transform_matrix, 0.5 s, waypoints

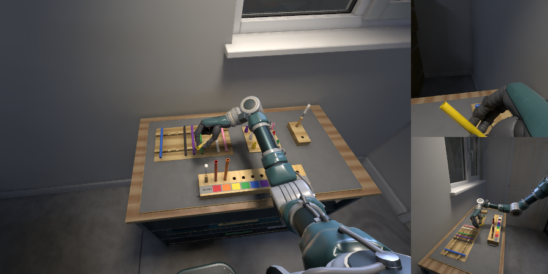R 531 -74 148, -41 49 -77, 54 81 22, 7, tips 15 36 124, 24 57 125, 6 57 125, -10 42 56, -22 42 51. Base. Head -10 52. Camera 128 -16 716, 60 -11 -79, -17 -98 0
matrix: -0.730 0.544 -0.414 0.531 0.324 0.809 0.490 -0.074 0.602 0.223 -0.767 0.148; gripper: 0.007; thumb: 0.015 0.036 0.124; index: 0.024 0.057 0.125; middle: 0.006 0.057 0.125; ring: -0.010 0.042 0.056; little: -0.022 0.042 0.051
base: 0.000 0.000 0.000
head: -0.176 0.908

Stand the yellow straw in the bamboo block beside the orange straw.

matrix: -0.314 0.807 -0.500 0.459 0.237 0.576 0.782 -0.150 0.919 0.127 -0.373 0.178; gripper: 0.000; thumb: 0.016 0.047 0.120; index: 0.023 0.052 0.123; middle: 0.006 0.051 0.122; little: -0.021 0.041 0.052
